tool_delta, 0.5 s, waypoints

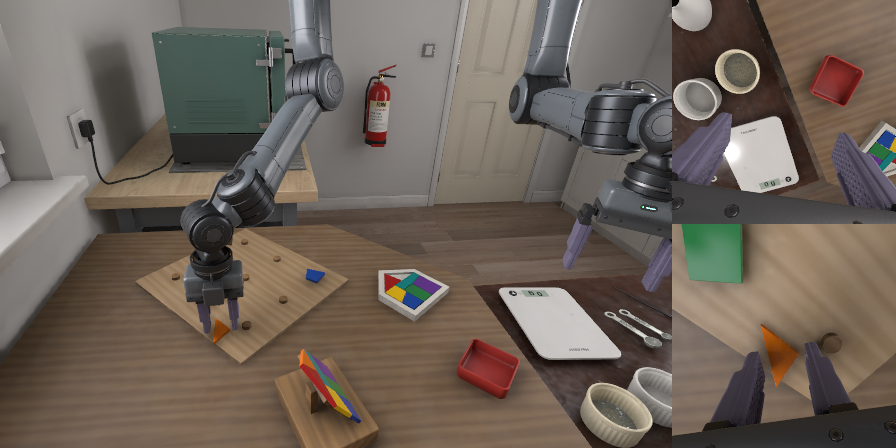R -197 522 551, 0 100 0, 98 0 20, 39. L 409 315 463, -7 100 -3, -92 -5 40, 94. Base. Camera 555, 2 48 88, 100 -4 0

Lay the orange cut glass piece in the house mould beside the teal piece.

R500500509500500500500 B500500500
